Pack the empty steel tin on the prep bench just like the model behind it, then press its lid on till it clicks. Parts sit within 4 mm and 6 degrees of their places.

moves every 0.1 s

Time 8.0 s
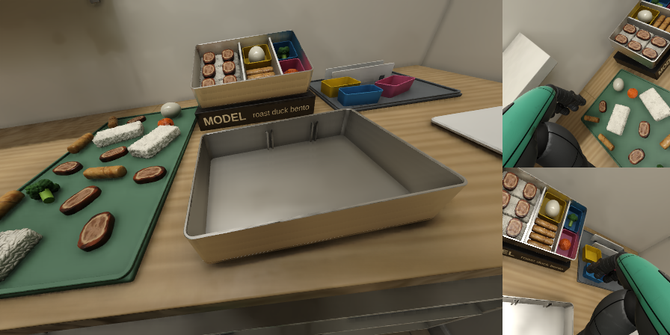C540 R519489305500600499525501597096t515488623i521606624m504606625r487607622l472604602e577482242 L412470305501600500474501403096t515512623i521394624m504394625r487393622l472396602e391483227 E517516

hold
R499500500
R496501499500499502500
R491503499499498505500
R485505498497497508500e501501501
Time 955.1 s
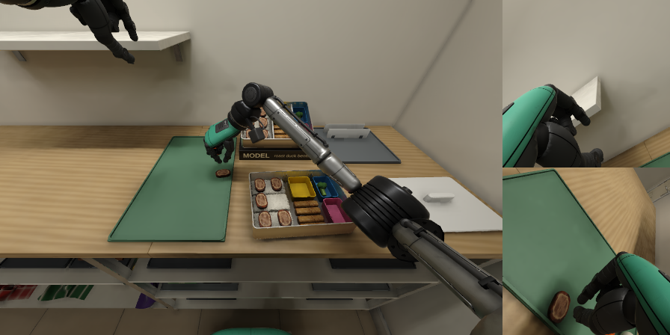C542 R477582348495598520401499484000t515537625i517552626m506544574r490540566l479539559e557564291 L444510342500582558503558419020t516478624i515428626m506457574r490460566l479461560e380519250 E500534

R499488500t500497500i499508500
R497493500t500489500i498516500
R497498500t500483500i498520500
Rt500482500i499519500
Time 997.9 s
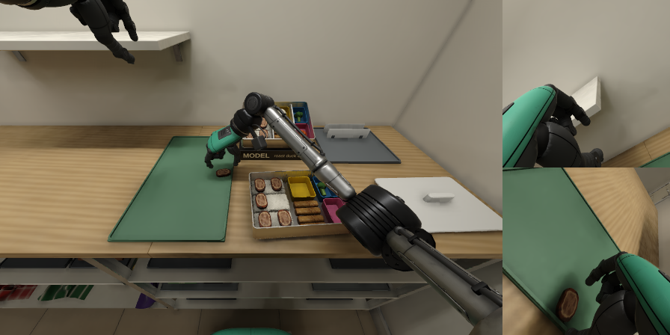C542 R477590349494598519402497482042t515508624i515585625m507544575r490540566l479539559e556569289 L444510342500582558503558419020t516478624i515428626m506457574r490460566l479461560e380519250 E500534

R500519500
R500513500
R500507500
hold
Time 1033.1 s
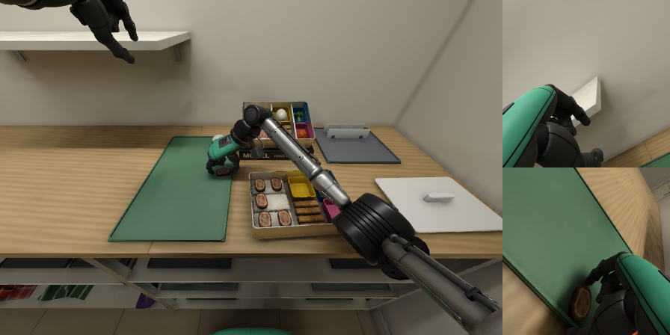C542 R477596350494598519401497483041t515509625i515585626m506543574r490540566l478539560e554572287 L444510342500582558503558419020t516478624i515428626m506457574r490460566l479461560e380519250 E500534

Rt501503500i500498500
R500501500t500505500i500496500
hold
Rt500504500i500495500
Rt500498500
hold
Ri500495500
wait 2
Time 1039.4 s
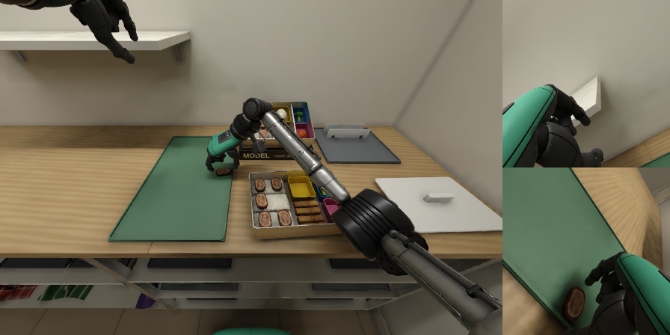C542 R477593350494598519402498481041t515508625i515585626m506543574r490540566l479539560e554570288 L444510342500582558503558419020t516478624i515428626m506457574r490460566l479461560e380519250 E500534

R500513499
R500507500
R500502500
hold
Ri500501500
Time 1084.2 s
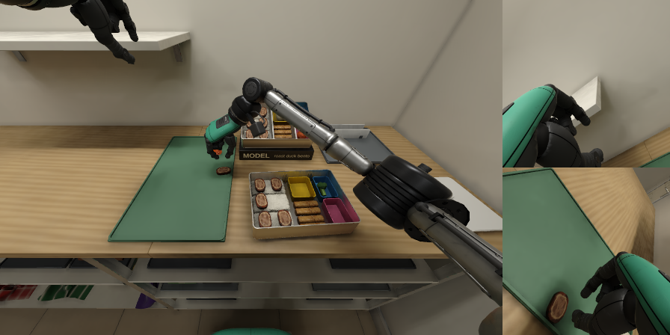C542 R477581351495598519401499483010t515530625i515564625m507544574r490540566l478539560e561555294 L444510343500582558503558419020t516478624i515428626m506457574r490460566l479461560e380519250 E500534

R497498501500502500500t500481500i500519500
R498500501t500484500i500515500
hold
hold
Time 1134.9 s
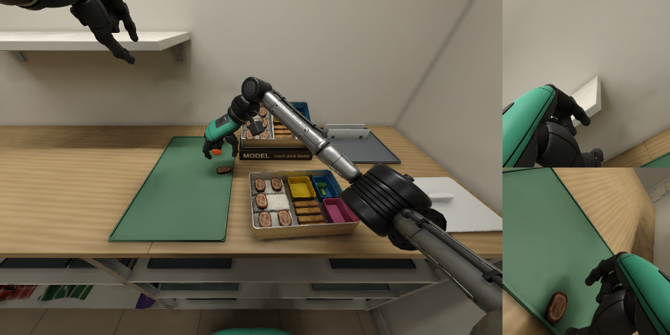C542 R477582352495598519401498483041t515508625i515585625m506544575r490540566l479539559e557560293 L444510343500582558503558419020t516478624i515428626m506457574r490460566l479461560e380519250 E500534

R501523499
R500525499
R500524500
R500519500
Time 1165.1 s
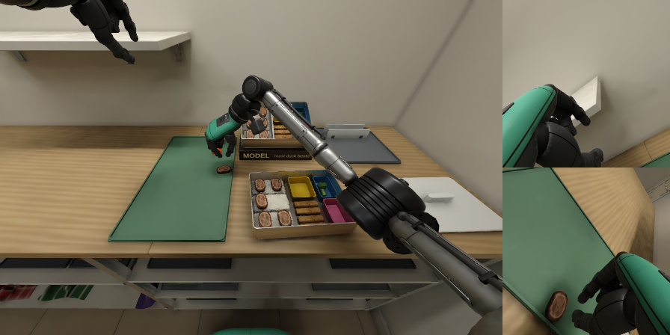C542 R477580353496598519401499483004t515530625i516556626m506544574r490540566l479539560e555561292 L444510343500582558503558419020t516478624i515428626m506457574r490460566l479461560e380519250 E500534

R497495500t500489500i499519499
R497499500t500484500i499522500
R498500500t500482500i499520500
Ri500513500
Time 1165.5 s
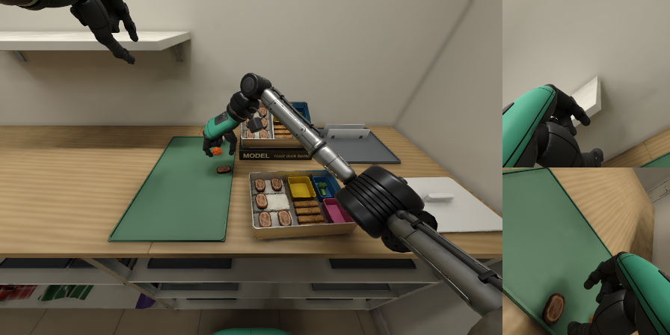C542 R476580353496598519401499483035t515513625i515581626m506544574r490540566l479539560e554560293 L444510343500582558503558419020t516478624i515428626m506457574r490460566l479461560e380519250 E500534

hold
hold
hold
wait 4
R503506500500499501500
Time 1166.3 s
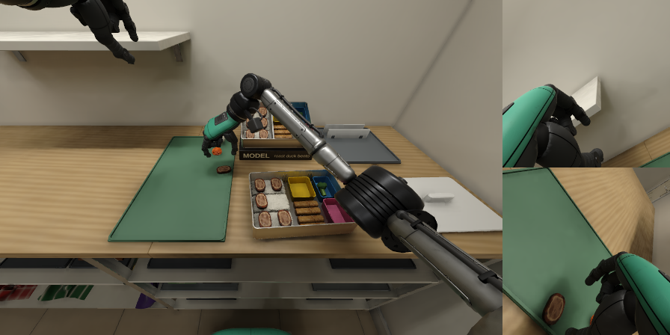C542 R476580353496598519401499483042t515508625i515585625m506544574r490540566l479539560e554560293 L444510343500582558503558419020t516478624i515428626m506457574r490460566l479461560e380519250 E500534

R504513500
R504520500500499501500
R501523499
R500525499
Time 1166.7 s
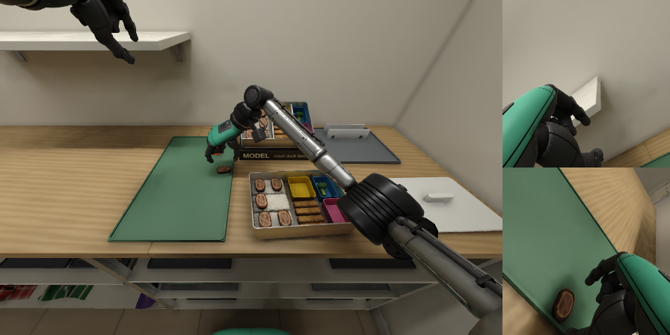C542 R477587353494598519402498482042t515508625i515585625m506544574r490540566l479539560e555564291 L444510343500582558503558419020t516478624i515428626m506457574r490460566l479461560e380519250 E500534

R500524500
R500519500
R500513500
R500506499
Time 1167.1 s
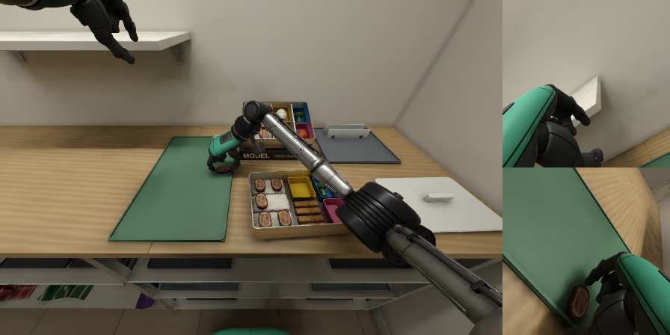C542 R477595353494598519402498482042t515508625i515585625m506544574r490540566l479539560e555567290 L444510343500582558503558419020t516478624i515428626m506457574r490460566l479461560e380519250 E500534

hold
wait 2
Rt500504500i500495500
hold
Rt500504500
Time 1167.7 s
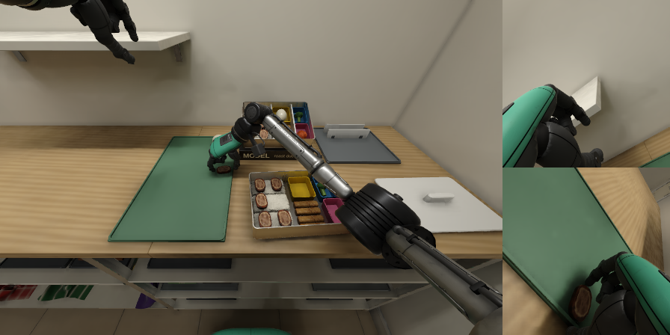C542 R477596353494598519402497482038t515511625i515584625m506544574r490540566l479539560e555568290 L444510343500582558503558419020t516478624i515428626m506457574r490460566l479461560e380519250 E500534

Rt500503500i500495500
Rt500503500i500495500
Rt500503500
Rt500503500i500495500
Rt500499500
Ri501495500
Rt500502500i501498500m500500499l500500499
Ri501498500m500500498r500500499
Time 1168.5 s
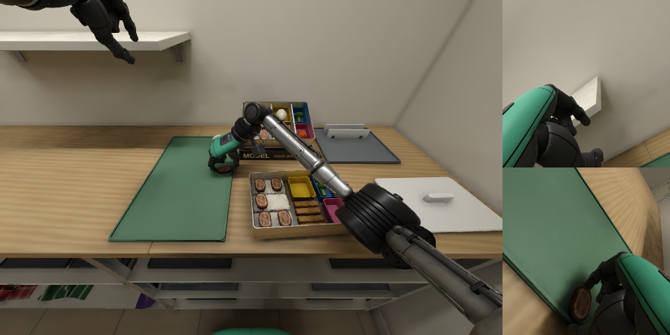C542 R477596353494598519402497482033t515514625i515579626m506544574r490540566l479539559e555568290 L444510343500582558503558419020t516478624i515428626m506457574r490460566l479461560e380519250 E500534

Rr500500498l500500498
Ri500497500m500500498
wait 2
R500495500i501497500r500501499
R500488500500500499500
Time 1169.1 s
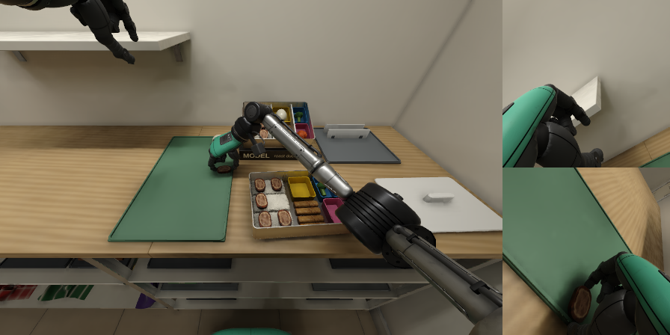C542 R477595353494598519402498482031t515515625i515579626m506544572r490540564l479539558e555567290 L444510343500582558503558419020t516478624i515428626m506457574r490460566l479461560e380519250 E500534

R500478500
R500472500500500499500t500502500i500497500
R499474500t500503500i500497500
hold
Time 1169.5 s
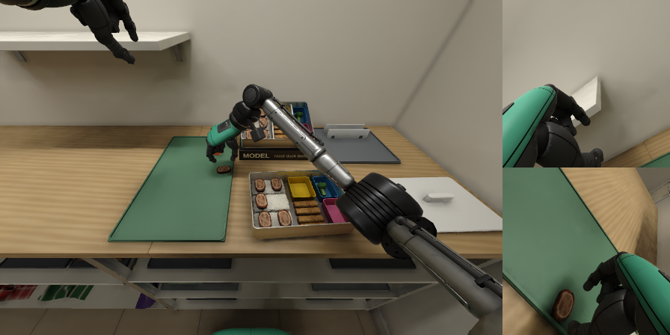C542 R477585353495598519402499482027t515517625i515575626m506544572r490541563l479539558e554563292 L444510343500581558503558419020t516478624i515428626m506457574r490460566l479461560e380519250 E500534

R500497500t500503500i500496500m500500503r500499503l500500502
Rt500505500i500494500
Rt500505500i500494500
Rt500505500i500494500
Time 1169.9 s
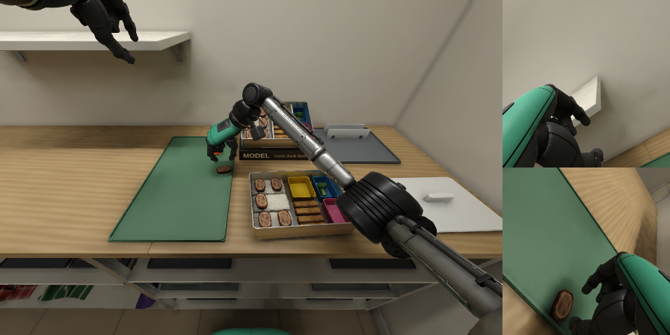C542 R477585353495598519402499482020t515522625i515569626m506544574r490540566l478539559e554562292 L444510343500582558503558419020t516478624i515428626m506457574r490460566l479461560e380519250 E500534

Rt500506500i500494500
Rt500505500i500494500
Rt500506500i500494500
R500499500t500506500i500494500
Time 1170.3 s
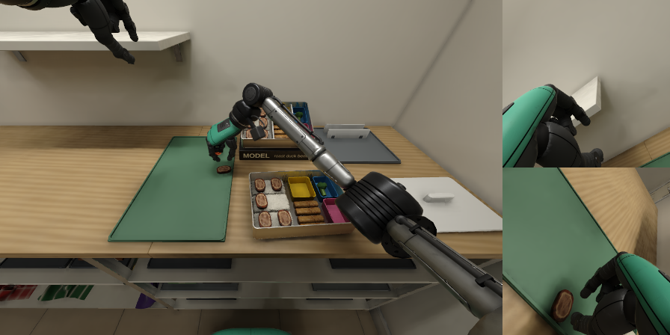C542 R477585353495598519402499482010t515528625i515562626m506544574r490540566l478539559e554563292 L444510343500582558503558419020t516478624i515428626m506457574r490460566l479461560e380519250 E500534

R500496500t500506500i501494500
R500492499t500506500i501493500
R500488499t500506500i501493500
R499486500t500500499i499500500
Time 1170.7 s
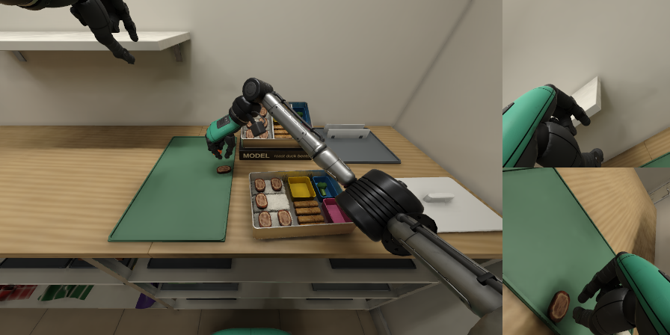C542 R477582353495598519402499482000t515535625i516555626m506544575r490540566l478539559e554561292 L444510343500582558503558419020t516478624i515428626m506457574r490460566l479461560e380519250 E500534

R498490500t500493499i499510499
R497497500t500486499i499517499
R498500500t500483500i499520499
Rt500482500i500520500
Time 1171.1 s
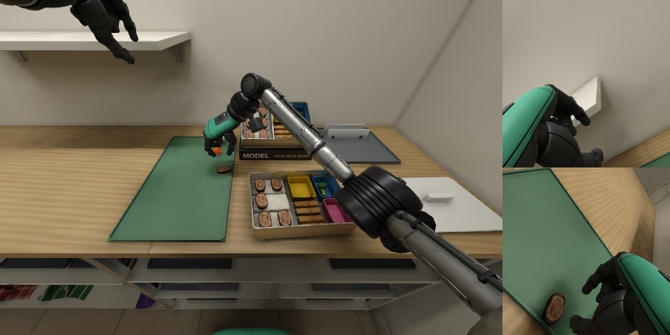C542 R476580353495598519402499482023t515521624i515573625m506544575r490540566l478539559e553560293 L444510343500582558503558419020t516478624i515428626m506457574r490460566l479461560e380519250 E500534

Rt500485500i500516500
Ri500509500
hold
hold
hold
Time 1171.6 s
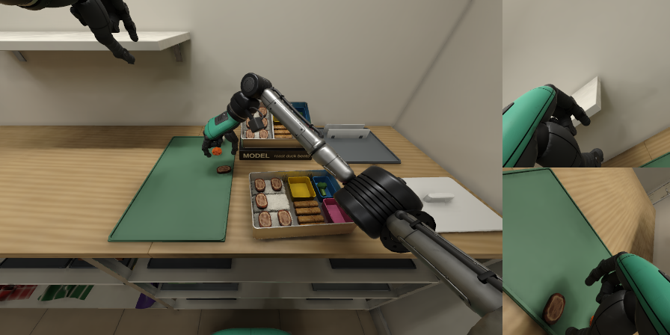C542 R476580353495598519402499482041t515508624i515585625m506544575r490540566l478539559e553560293 L444510343500582558503558419020t516478624i515428626m506457574r490460566l479461560e380519250 E500534

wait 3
R502506500
R503513500500500501500
R503520500
R502523500
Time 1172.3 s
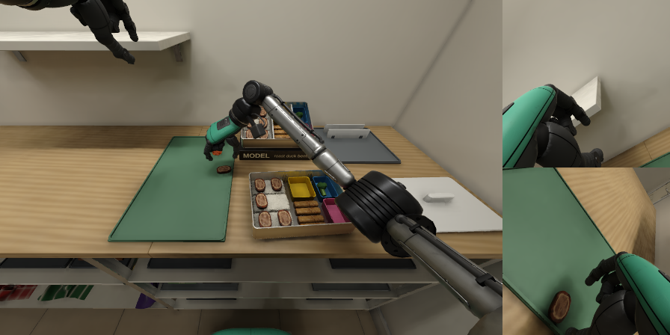C542 R477585353494598519402498482041t515508624i515585625m506544575r490540566l478539559e554563292 L444510343500582558503558419020t516478624i515428626m506457574r490460566l479461560e380519250 E500534

R501525500
R500524500
R500519499
R500513499
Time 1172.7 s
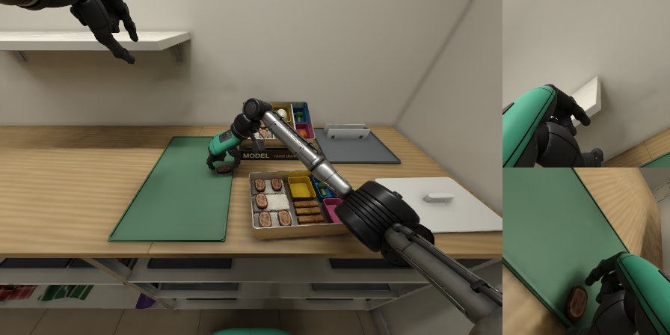C542 R477594353495598519402498482041t515508624i515585625m506544575r490540566l478539559e555567290 L444510343500582558503558419020t516478624i515428626m506457574r490460566l479461560e380519250 E500534

R500506500
hold
hold
hold
Rt500507500i500494500
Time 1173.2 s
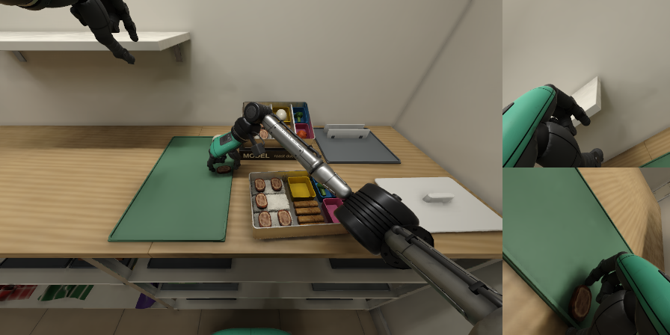C542 R477596353494598519402498482041t515508624i515585625m506544575r490540566l478539559e555568290 L444510343500582558503558419020t516478624i515428626m506457574r490460566l479461560e380519250 E500534

hold
hold
Rt500504500i500495500
Rt500498500i500495500
Ri500495500
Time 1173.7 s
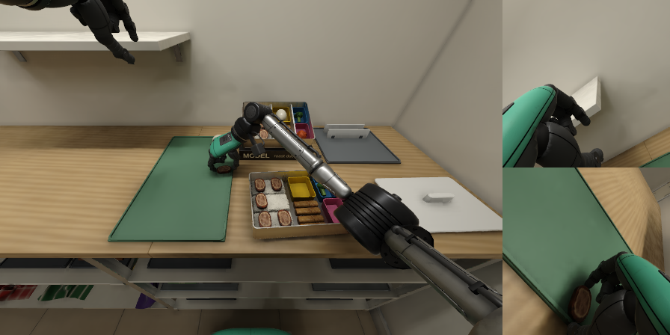C542 R477596353494598519402498482034t515514624i515580625m506544575r490540566l478539559e555568290 L444510343500582558503558419020t516478624i515428626m506457574r490460566l479461560e380519250 E500534

Ri500495500
hold
Ri501495500
Rt500503500i501498500m500500499r500500499l501500499
Rm500500498r500501498
R501501500500500500500m500500497l500500498
Ri500497500
Rr500500499l500500499
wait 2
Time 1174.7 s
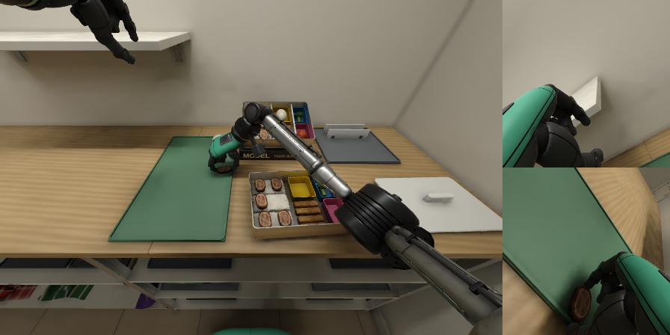C542 R477596353494598519402497482033t515514624i514579625m506544572r490541564l479539557e555568290 L444510343500582558503558419020t516478624i515428626m506457574r490460566l479461560e380519250 E500534

R500495500
R500488500500500499500
R499477500t500501500i501497500
R500472500500500499500t500502500i501497500
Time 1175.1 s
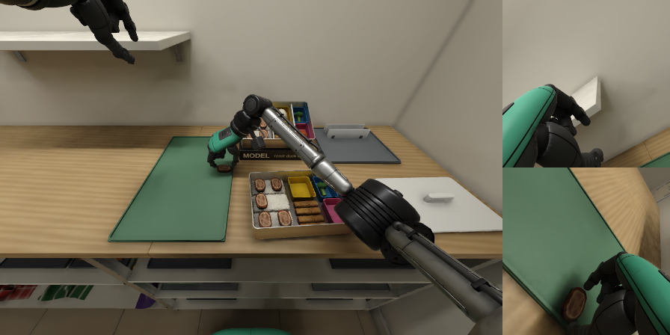C542 R477590353495598519402498482030t515515624i515577625m506544572r490541564l479539557e554566290 L444510343500582558503558419020t516478624i515428626m506457574r490460566l479461560e380519250 E500534

R500475500i500498500
R500487500t500502500i500498500
Rt500503500i500497500m500500503r500500502l500500502
Rt500504500i500495500
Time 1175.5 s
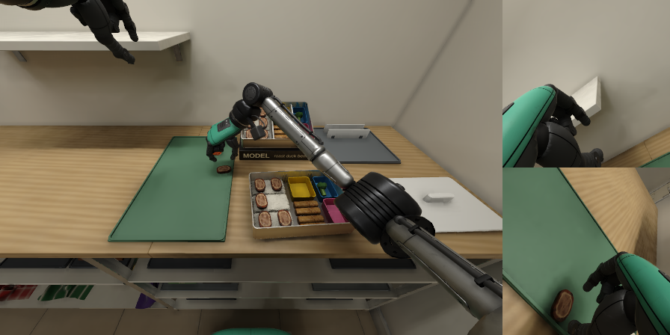C542 R477585353495598519402499482026t515518624i515574625m506544573r490540565l479539558e554563292 L444510343500582558503558419020t516478624i515428626m506457574r490460566l479461560e380519250 E500534

Rt500504500i500495500
Rt500504500i500495500
Rt500504500i500495500
Rt500504500i500495500
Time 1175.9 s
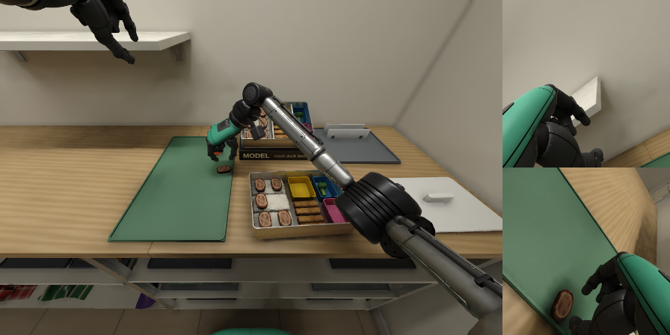C542 R477585353495598519402499482019t515522624i515568626m506544574r490541566l479539559e554563292 L444510343500582558503558419020t516478624i515428626m506457574r490460566l479461560e380519250 E500534

Rt500504500i500494500
R500498500t500504500i500494500
R500494500t499504500i500494500
R500490500t499504500i500494500
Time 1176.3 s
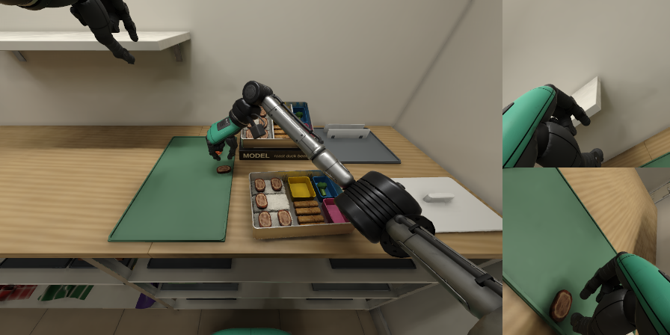C542 R477584353495598519402499482011t515527624i515561626m506544574r490541566l479539559e554562292 L444510343500582558503558419020t516478624i515428626m506457574r490460566l479461560e380519250 E500534

R500487500t500504500i501494500
R499488500t500497500i499509499
R497493500500501500500t500490500i499517499
R496498500500502500500t500485500i499522500
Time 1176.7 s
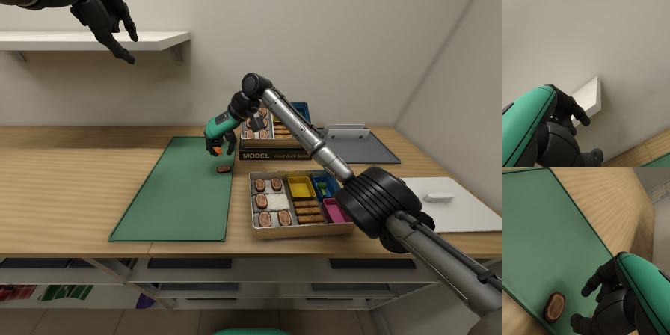C542 R476580353495598519402499483019t515523624i515570625m506544575r490541566l479539559e553560293 L444510343500582558503558419020t516478624i515428626m506457574r490460566l479461560e380519250 E500534

Rt500483500i500520500
Ri500512500
hold
hold
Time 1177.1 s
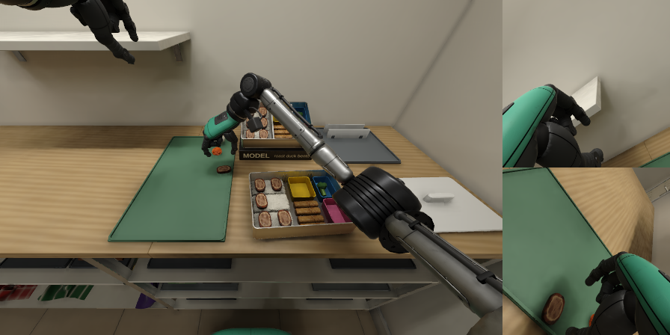C542 R476580353496598519401499484041t515509624i515585625m506544575r490541566l479539559e553560293 L444510343500582558503558419020t516478624i515428626m506457574r490460566l479461560e380519250 E500534

hold
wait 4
R503506499
R504513498500499501500
R504519499
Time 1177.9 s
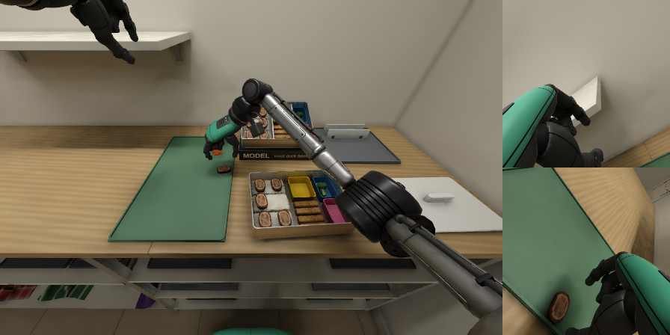C542 R477583353495598519402498483041t515508624i515585625m506544575r490541566l479539559e554562292 L444510343500582558503558419020t516478624i515428626m506457574r490460566l479461560e380519250 E500534

R502522500
R501525500
R500524500
R500519500
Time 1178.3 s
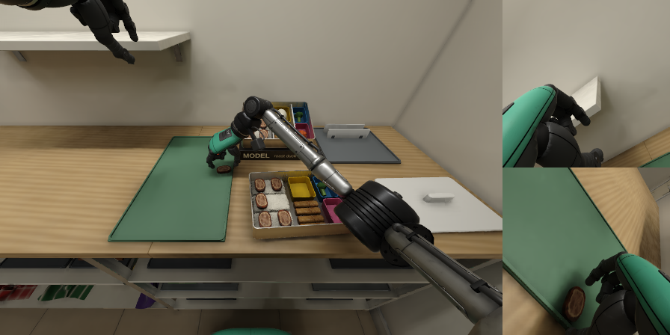C542 R477593353495598519402498483041t515508624i515585625m506544575r490541566l479539559e555566290 L444510343500582558503558419020t516478624i515428626m506457574r490460566l479461560e380519250 E500534

R500513499
R500507499
hold
hold
Rt500507500i500495500
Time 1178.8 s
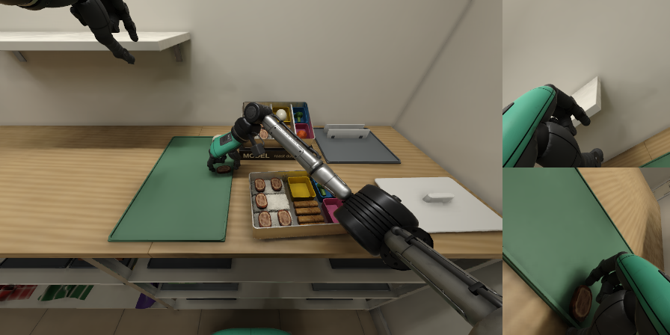C542 R477596353494598519402498483041t515508624i515585625m506544575r490541566l479539559e555568289 L444510343500582558503558419020t516478624i515428626m506457574r490460566l479461560e380519250 E500534

hold
Ri500495500
Rt500504500i500495500
Rt500498500i500495500
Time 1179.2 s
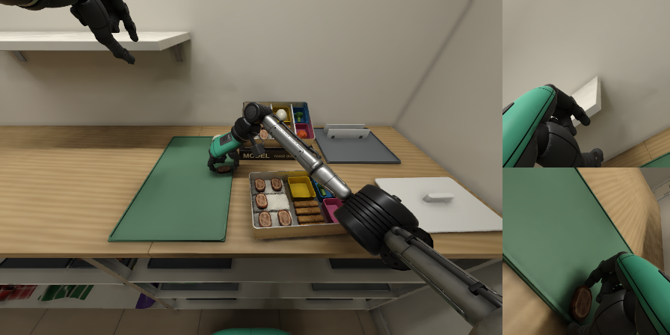C542 R477596353494598519402498483033t515514624i515582625m506544575r490541566l479539559e555568289 L444510343500582558503558419020t516478624i515428626m506457574r490460566l479461560e380519250 E500534

Ri500495500
Ri500495500
Rt501502500i501498500
Rt500503500m500500498r500500499l500500499
Ri501498500
Rt500502500m500500498r500500498l500500498
Rm500500498
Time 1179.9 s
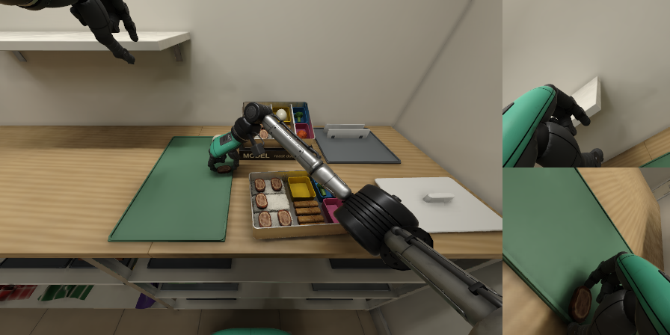C542 R477596353494598519402498483033t515514624i515580625m506544572r490541564l478539558e555568289 L444510343500582558503558419020t516478624i515428626m506457574r490460566l479461560e380519250 E500534

hold
R500497500
R500491500
R500483500
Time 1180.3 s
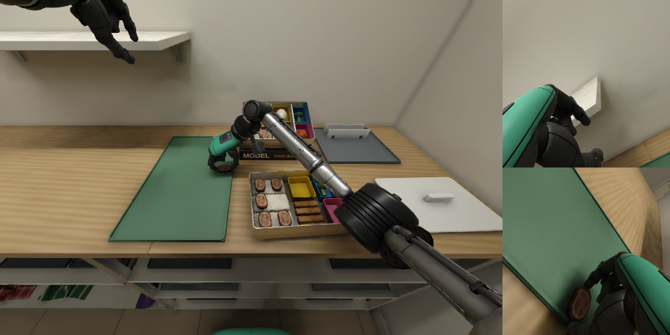C542 R477593353495598519402498483031t515515624i515578625m506544571r491540564l478539557e555567289 L444510343500582558503558419020t516478624i515428626m506457574r490460566l479461560e380519250 E500534

R500475500500500499500t500502500i500497500
R500472500
R500481500t500502500i500498500
R500493500t500503500i500497500m500500503r500500502l500500502
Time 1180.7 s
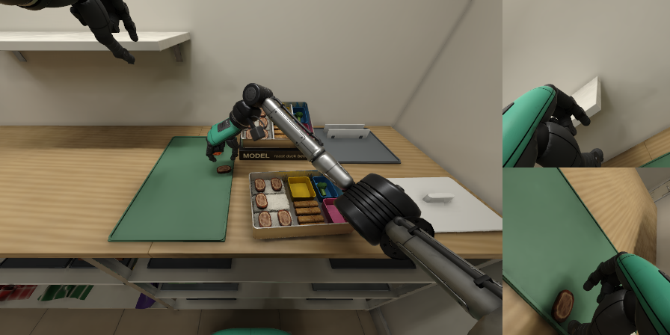C542 R477585353496598519402499483028t515517624i515576625m506544571r491540564l478539557e554563291 L444510343500581558503558419020t516478624i515428626m506457574r490460566l479461560e380519250 E500534

Rt500504500i500495500
R500500500t500504500i500495500
Rt500504500i500495500m500500501
Rt500504500i500495500
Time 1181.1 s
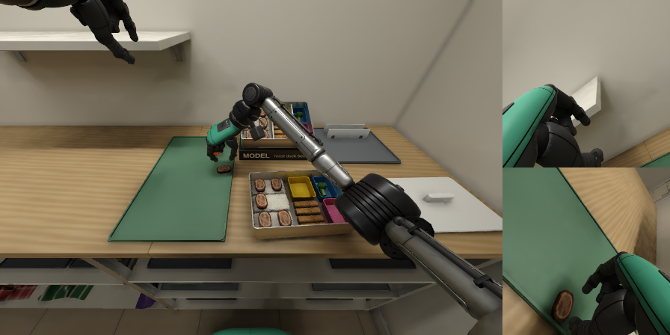C542 R477585353496598519402499483020t515522624i515570625m506544574r491540566l478539559e554563291 L444510343500582558503558419020t516478624i515428626m506457574r490460566l479461560e380519250 E500534

Rt500504500i500495500
Rt500504500i500495500
R500499500t500505500i500495500
R500496500t499505500i500495500
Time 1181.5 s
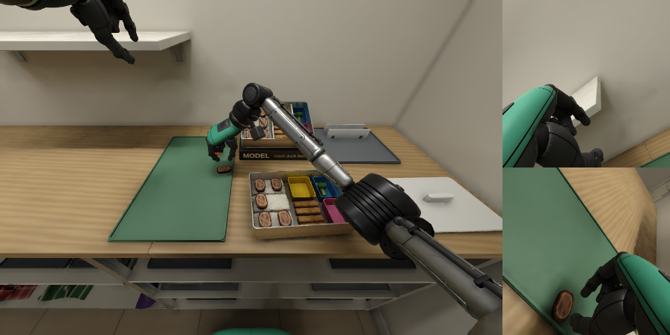C542 R477585353496598519402499483012t516527625i515564626m506544574r491540566l478539559e554563291 L444510343500582558503558419020t516478624i515428626m506457574r490460566l479461560e380519250 E500534

R500492500t499505500i500495500
R500488499t499505500i500494500
R500486499t500498500i499505500
R498490500t500491500i499512500
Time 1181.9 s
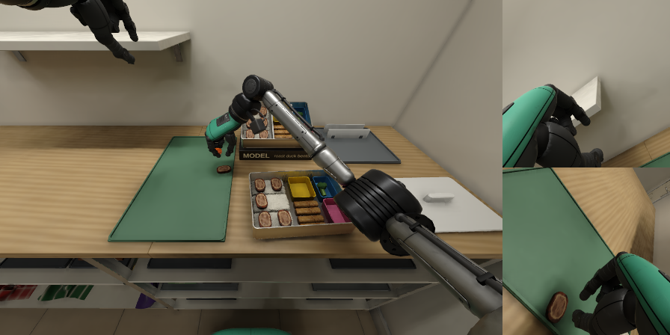C542 R477580353495598519402499483008t515530625i515562626m506544574r491540566l478539559e553561292 L444510343500582558503558419020t516478624i515428626m506457574r490460566l479461560e380519250 E500534

R496496501500501500500t500485500i499518500
Rt500483500i500518500
Rt500486500i500515500
hold
